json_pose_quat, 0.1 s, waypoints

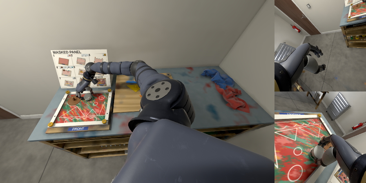R 599 -334 927, 0 0 -100, 54 84 0, 47, tips 15 14 124, 24 76 125, 7 76 125, -10 42 56, -22 42 51. L 376 482 1241, 0 0 -100, -94 34 0, 34, tips 15 -22 124, 24 -72 126, 6 -71 125, -10 -40 66, -22 -39 60. Base. Head -66 49. Camera 82 -71 1497, 27 -60 -75, -91 -41 0
{"right": {"position": [0.599, -0.334, 0.927], "rotation": [0.001, 0.281, 0.960, 0.000], "gripper": 0.047, "thumb": [0.015, 0.014, 0.124], "index": [0.024, 0.076, 0.125], "middle": [0.007, 0.076, 0.125], "ring": [-0.010, 0.042, 0.056], "little": [-0.022, 0.042, 0.051]}, "left": {"position": [0.376, 0.482, 1.241], "rotation": [0.002, 0.573, -0.820, 0.002], "gripper": 0.034, "thumb": [0.015, -0.022, 0.124], "index": [0.024, -0.072, 0.126], "middle": [0.006, -0.071, 0.125], "ring": [-0.010, -0.040, 0.066], "little": [-0.022, -0.039, 0.060]}, "base": [0.000, 0.000, 0.000], "head": [-1.153, 0.855]}

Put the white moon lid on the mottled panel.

{"right": {"position": [0.598, -0.334, 0.929], "gripper": 0.032, "thumb": [0.016, 0.025, 0.123], "index": [0.023, 0.069, 0.124], "middle": [0.007, 0.071, 0.124], "ring": [-0.010, 0.042, 0.057]}, "left": {"rotation": [0.001, 0.573, -0.820, 0.002], "gripper": 0.033, "ring": [-0.010, -0.040, 0.065], "little": [-0.021, -0.040, 0.059]}, "head": [-1.147, 0.855]}
